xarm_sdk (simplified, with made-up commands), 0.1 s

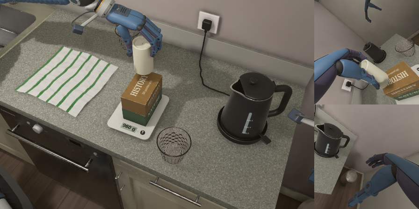R 702 -572 297, 0 0 -100, 100 0 0, 116, tips 15 -27 139, 23 111 142, 6 111 142, -11 111 137. L 694 -23 243, 18 -23 -96, -47 83 -29, 64, tips 14 -2 144, 23 -79 142, 6 -81 143, -11 -77 138. Camera 239 -537 853, 44 44 -78, 70 -71 0
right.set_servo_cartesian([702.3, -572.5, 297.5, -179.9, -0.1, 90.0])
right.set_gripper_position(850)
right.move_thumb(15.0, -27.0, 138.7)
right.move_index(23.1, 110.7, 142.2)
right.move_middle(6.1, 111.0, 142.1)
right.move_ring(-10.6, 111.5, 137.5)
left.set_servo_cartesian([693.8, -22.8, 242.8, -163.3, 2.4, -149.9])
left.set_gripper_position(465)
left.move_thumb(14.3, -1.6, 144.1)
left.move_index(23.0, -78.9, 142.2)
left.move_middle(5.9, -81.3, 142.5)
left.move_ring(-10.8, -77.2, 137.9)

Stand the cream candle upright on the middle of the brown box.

right.set_servo_cartesian([702.4, -572.4, 297.5, -180.0, 0.0, 90.0])
left.set_servo_cartesian([666.4, -42.4, 225.7, -163.0, 2.4, -149.8])
left.set_gripper_position(356)
left.move_thumb(14.2, -16.4, 146.0)
left.move_index(21.9, -66.7, 139.8)
left.move_middle(5.9, -74.1, 140.8)
left.move_ring(-10.6, -74.3, 137.5)
